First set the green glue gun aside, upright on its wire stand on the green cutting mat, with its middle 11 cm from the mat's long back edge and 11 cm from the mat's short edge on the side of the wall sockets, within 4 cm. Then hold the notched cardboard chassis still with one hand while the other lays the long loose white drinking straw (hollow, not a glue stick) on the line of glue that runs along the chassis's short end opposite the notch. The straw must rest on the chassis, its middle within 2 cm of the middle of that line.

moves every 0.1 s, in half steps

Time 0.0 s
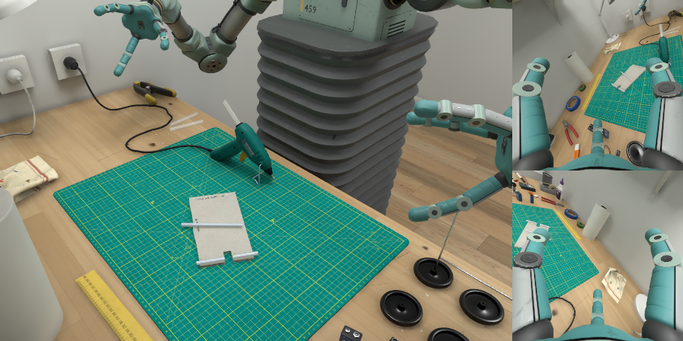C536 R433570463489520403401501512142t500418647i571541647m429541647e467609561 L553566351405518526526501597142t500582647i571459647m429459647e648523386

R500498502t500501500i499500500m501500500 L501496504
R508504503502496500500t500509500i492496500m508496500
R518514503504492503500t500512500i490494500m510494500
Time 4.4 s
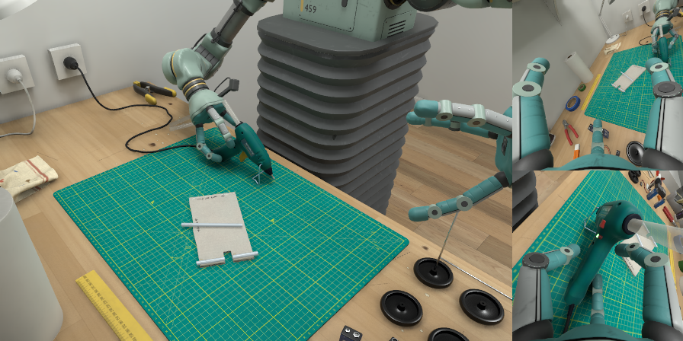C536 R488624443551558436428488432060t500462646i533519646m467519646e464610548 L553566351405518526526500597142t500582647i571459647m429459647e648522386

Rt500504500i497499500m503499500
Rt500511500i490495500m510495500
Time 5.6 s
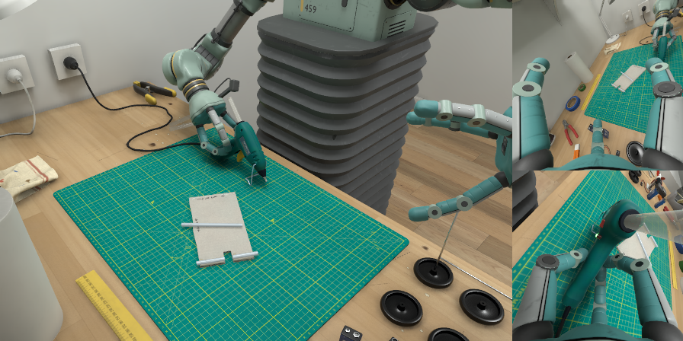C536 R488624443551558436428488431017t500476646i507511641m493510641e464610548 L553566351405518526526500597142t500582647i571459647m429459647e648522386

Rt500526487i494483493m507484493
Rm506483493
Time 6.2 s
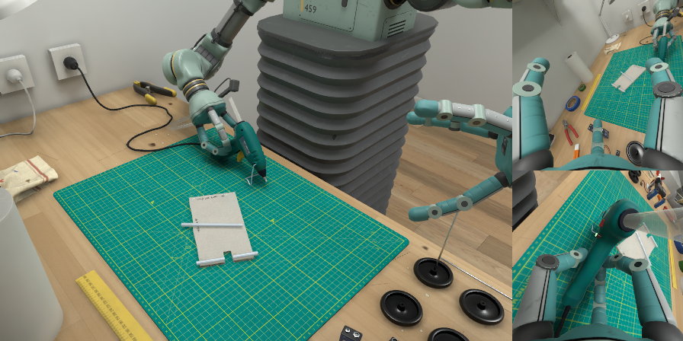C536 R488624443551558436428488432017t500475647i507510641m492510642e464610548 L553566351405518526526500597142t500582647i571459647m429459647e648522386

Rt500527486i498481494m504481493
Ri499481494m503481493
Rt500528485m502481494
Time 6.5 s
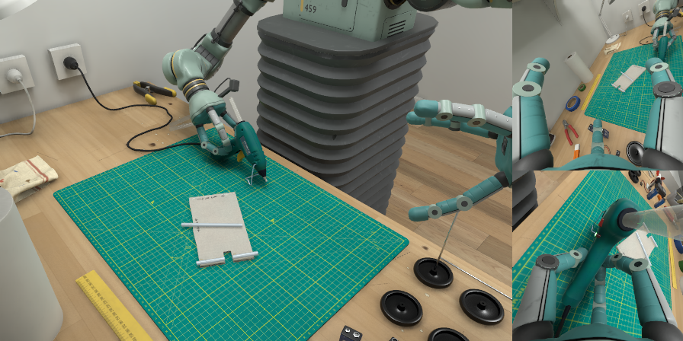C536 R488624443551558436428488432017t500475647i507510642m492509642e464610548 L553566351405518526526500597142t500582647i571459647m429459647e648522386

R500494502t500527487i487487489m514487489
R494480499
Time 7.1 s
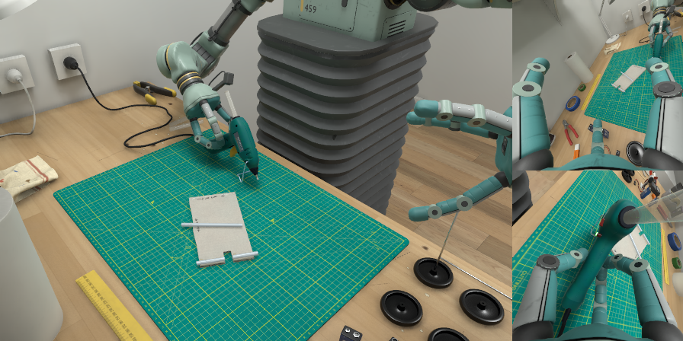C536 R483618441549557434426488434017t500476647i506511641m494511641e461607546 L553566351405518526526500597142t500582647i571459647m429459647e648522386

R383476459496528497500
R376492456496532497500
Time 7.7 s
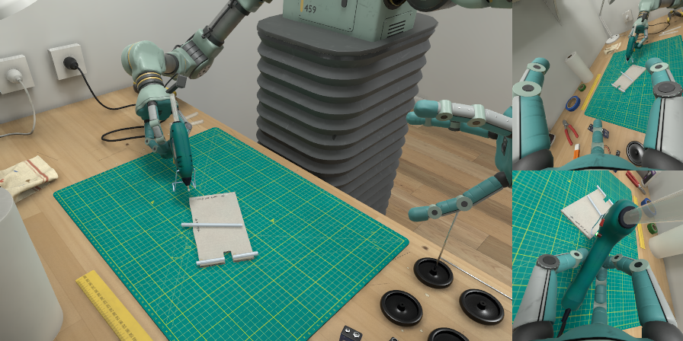C536 R454616429532555423412489455017t500476647i506511641m494511641e457605538 L553566351405518526526500597142t500582647i571459647m429459647e648522386

R376500456496534499500
R385504459496532499500
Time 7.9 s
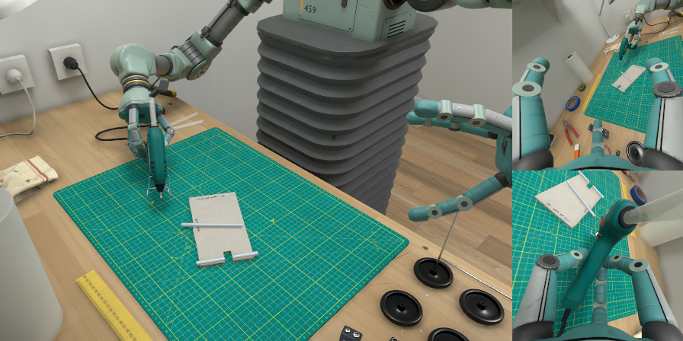C536 R444616425525554420408488463017t500476647i506511641m494511641e456604534 L553566351405518526526500597142t500582647i571459647m429459647e648522386

R402512466496526499500e496494453
R429524477498518500500
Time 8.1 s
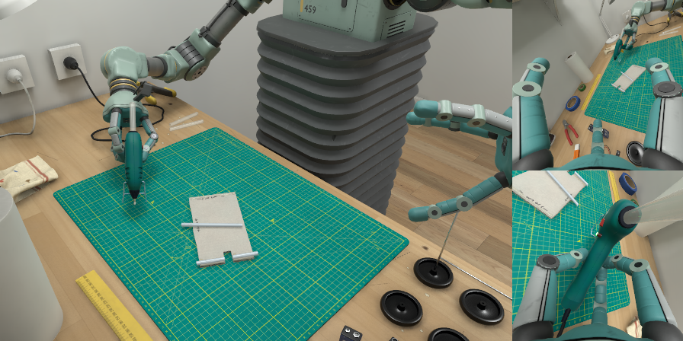C536 R435617422519553418405488471017t500476647i506511641m494511641e455603531 L553566351405518526526500597142t500582647i571459647m429459647e648522386

R456536486
R479538494
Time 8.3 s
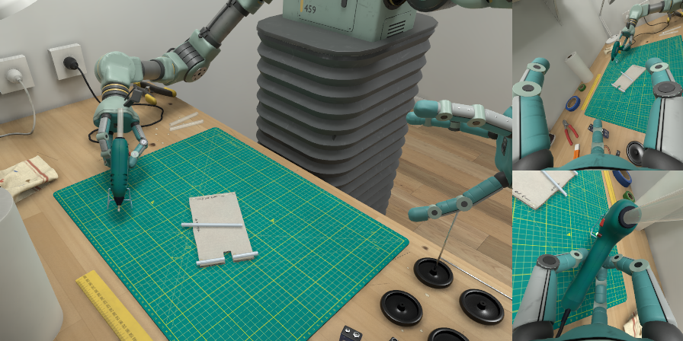C536 R430620420516553417404489474017t500476647i506511641m494511641e455604529 L553566351405518526526500597142t500582647i571459647m429459647e648522386

R490532498
hold
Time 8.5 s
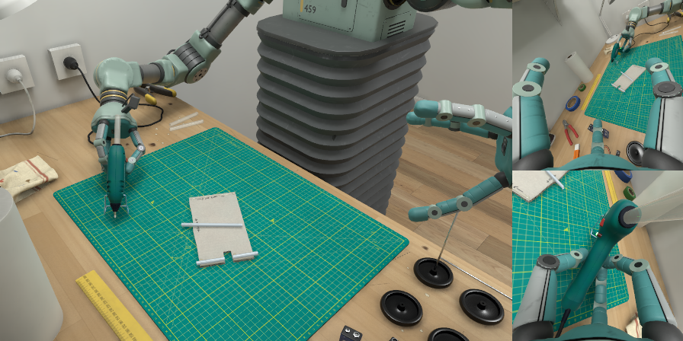C536 R429623419516553417404489475017t500476647i506511641m494511641e456604528 L553566351405518526526500597142t500582647i571459647m429459647e648522386

R502508502
hold
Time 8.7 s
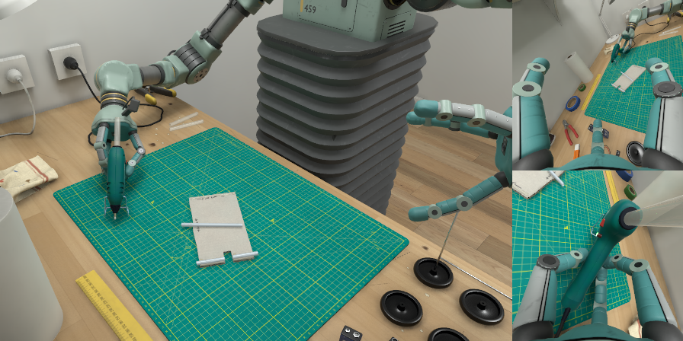C536 R429624419516553417404488475017t500476647i506511641m494511641e456604528 L553566351405518526526500597142t500582647i571459647m429459647e648522386

hold
hold
R500496502
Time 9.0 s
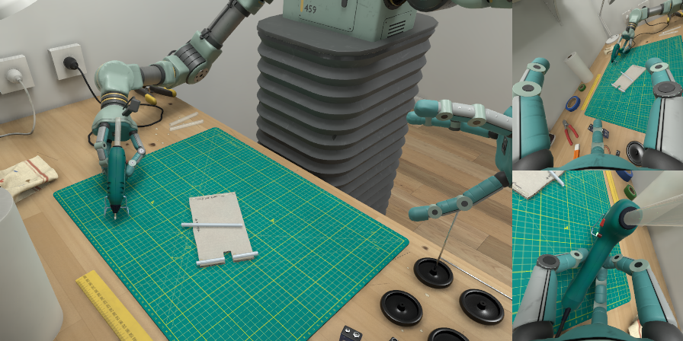C536 R429624419516553417404489475017t500476647i506511641m494511641e457604528 L553566351405518526526500597142t500582647i571459647m429459647e648522386

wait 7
Rt500524488i488487490m512488490
Rt500512495i495493496m505493496
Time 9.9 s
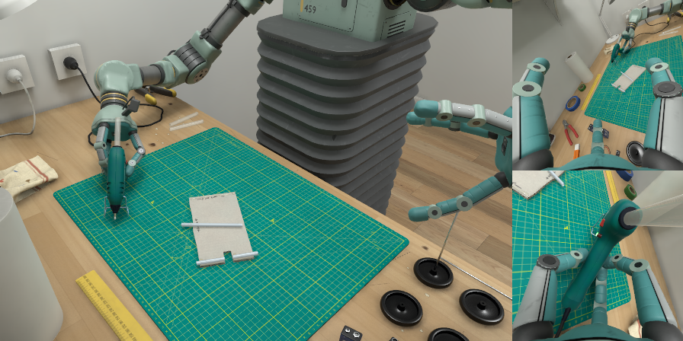C536 R429624419516553417404489475017t500476647i506511641m494511641e456604528 L553566351405518526526500597142t500582647i571459647m429459647e648522386

Rt500499500i501500500m499500500
Rt500498500i503501500m498501500
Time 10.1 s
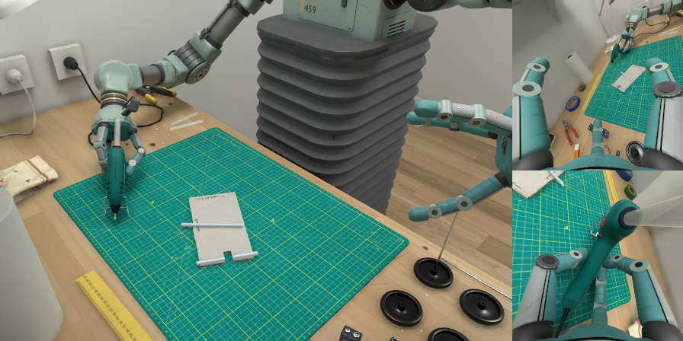C536 R429624419516553417404489475020t500474647i507512641m493512641e456604528 L553566351405518526526500597142t500582647i571459647m429459647e648522386

Rt500498500i504501500m497501500
Rt500497499i504502500m496501500
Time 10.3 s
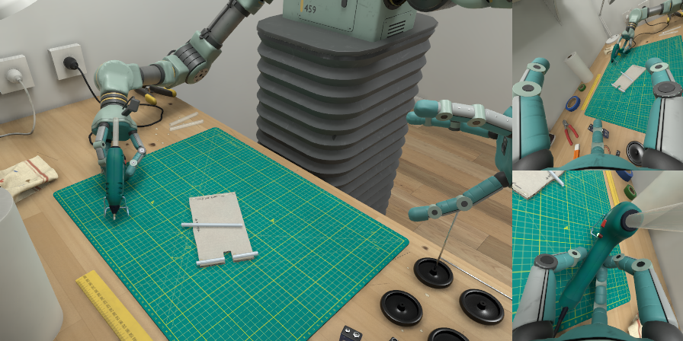C536 R429624419516553417404488475023t500473647i509513641m492512641e456604528 L553566351405518526526500597142t500582647i571459647m429459647e648522386

Rt500492500i513504503m487504503
Rt500485499i524509504m479508504
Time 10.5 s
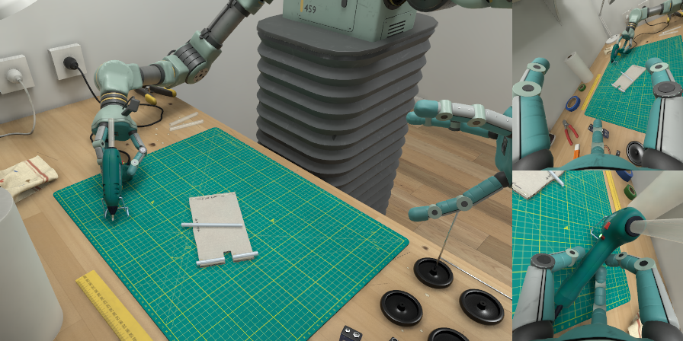C536 R429624419516553417404488475033t500468647i515515643m485514643e456604528 L553566351405518526526500597142t500582647i571459647m429459647e648522386

Rt500490500i524507504m480507504
Ri515504503m486505503
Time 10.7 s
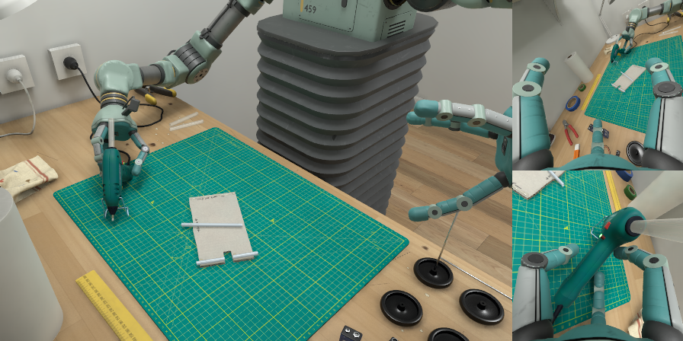C536 R429624419516553417404488475058t500460646i531520646m472519645e456604528 L553566351405518526526500597142t500582647i571459647m429459647e648522386

Rm492502501
R500492514m496501501
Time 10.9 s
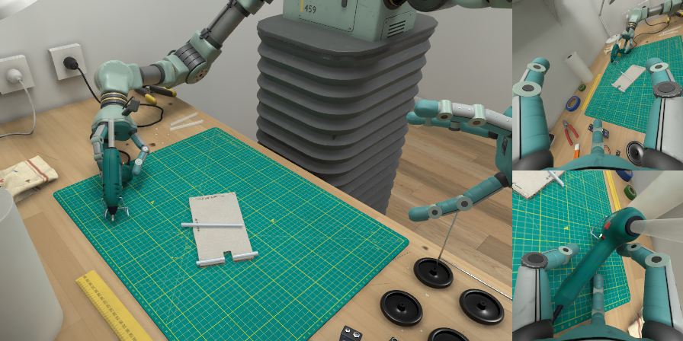C536 R429624419516553417404488475063t500460647i534520647m468520646e456604528 L553566351405518526526500597142t500582647i571459647m429459647e648522386

R496484532i500499500
R492466557
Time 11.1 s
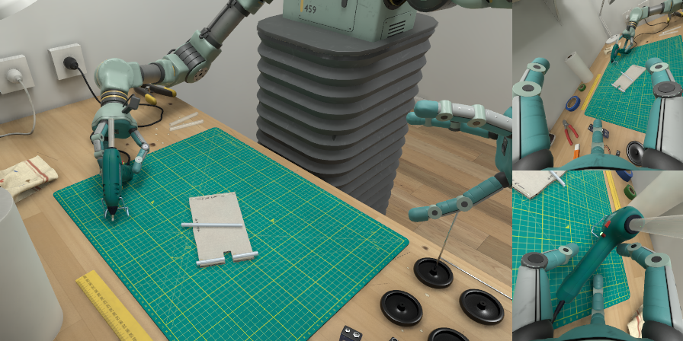C536 R429623421516553417404488475063t500460647i534520647m467520647e456604529 L553566351405518526526500597142t500582647i571459647m429459647e648522386

R488450581m499500500
R484432589
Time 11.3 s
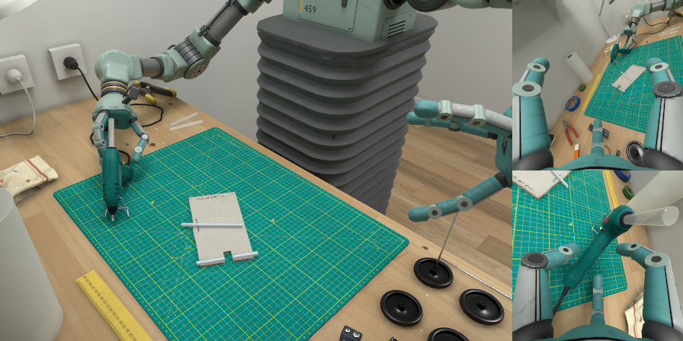C536 R428619428515553417404488475063t500460647i534520647m466520647e455603534 L553566351405518526526500597142t500582647i571459647m429459647e648522386

R488418581e474472565
R491418561e476472544
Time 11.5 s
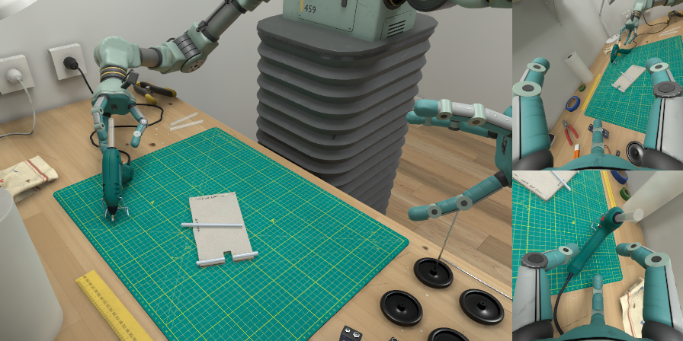C536 R426612434515553417404488475064t500460647i534520647m466520647e453601540 L553566352405518526526501597142t500582647i571459647m429459647e648522386

R495432542
R495452526
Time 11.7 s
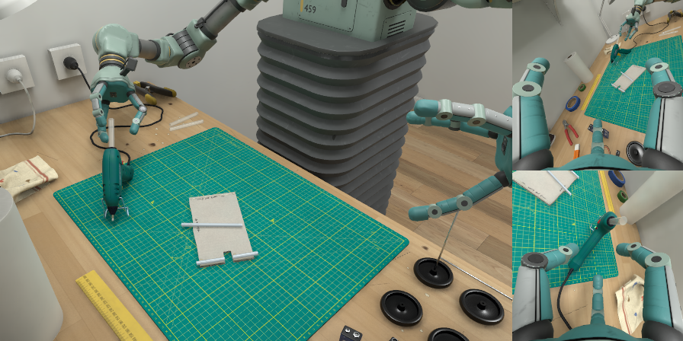C536 R426607437515553417404488475064t500460647i534520647m466520647e451599543 L553566351405518526526500597142t500582647i571459647m429459647e648522386

hold
hold
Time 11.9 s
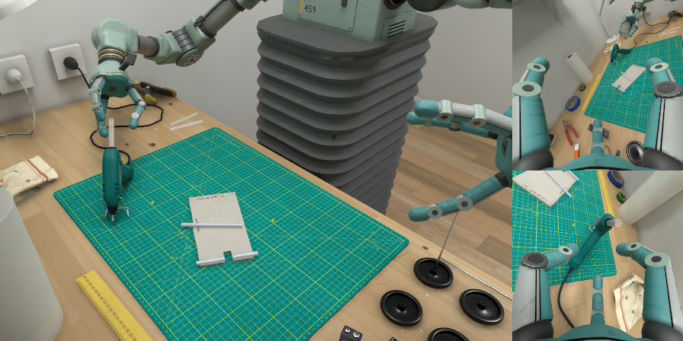C536 R426605438515553417404488475064t500460647i534520647m466520647e450598544 L553566351405518526526500597142t500582647i571459647m429459647e648522386

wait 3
Rm499500500
Rt500493502i506504502m493503502
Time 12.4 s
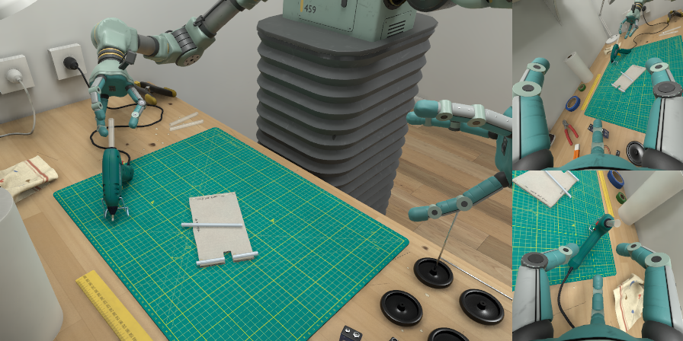C536 R426605438516553417404489475064t500460647i534520647m466520647e450598545 L553566351405518526526500597142t500582647i571459647m429459647e648522386

Rt500479504i518511504m481510504
Rt500465501i530517501m471517501
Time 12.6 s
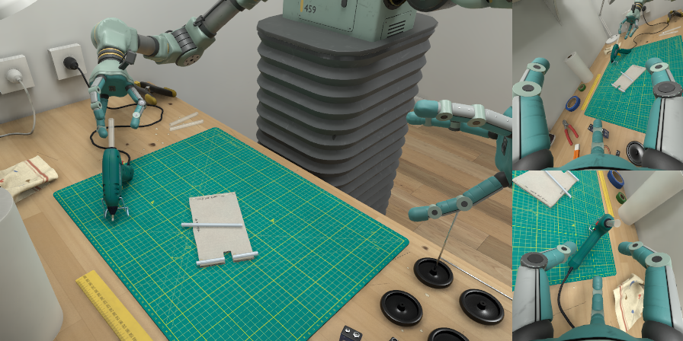C536 R426605438516553417404488475079t500452649i541524649m459524649e450598545 L553566351405518526526500597142t500582647i571459647m429459647e648522386

Rt500469499i530517498m470517498
Rt500481497m480512496
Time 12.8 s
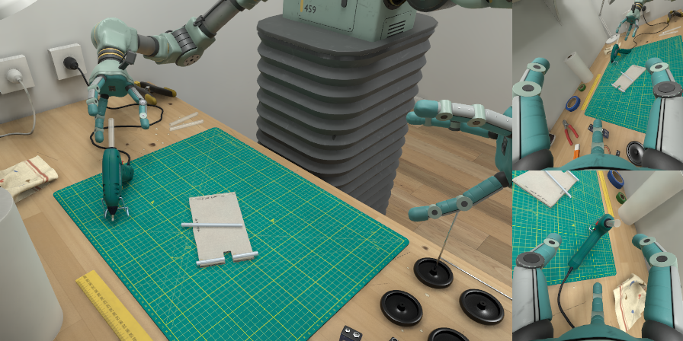C536 R426605438516553417404488475126t500428649i561535649m439535649e450598545 L553566351405518526526500597142t500582647i571459647m429459647e648522386

Rt500489497i510506497
hold
